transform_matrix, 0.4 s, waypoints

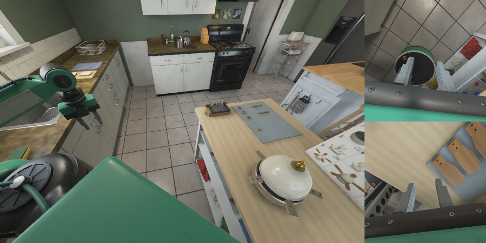R 240 -562 302, 1 0 -100, -2 -100 0, 38. L 244 555 299, 0 1 -100, 94 -35 0, 42. Base. Head 30 45. Camera 120 40 678, 61 35 -71, 50 -87 0
right matrix: 1.000 -0.019 0.006 0.240 -0.019 -1.000 -0.002 -0.562 0.006 0.002 -1.000 0.302; gripper: 0.038
left matrix: 0.349 0.937 0.001 0.244 0.937 -0.349 0.006 0.555 0.006 -0.001 -1.000 0.299; gripper: 0.042
base: 0.000 0.000 0.000
head: 0.522 0.786

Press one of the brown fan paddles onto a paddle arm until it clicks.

right matrix: 1.000 -0.019 0.005 0.239 -0.019 -1.000 -0.002 -0.563 0.005 0.002 -1.000 0.301
left matrix: 0.349 0.937 0.001 0.244 0.937 -0.349 0.006 0.554 0.006 -0.001 -1.000 0.300
base: -0.063 -0.071 0.086
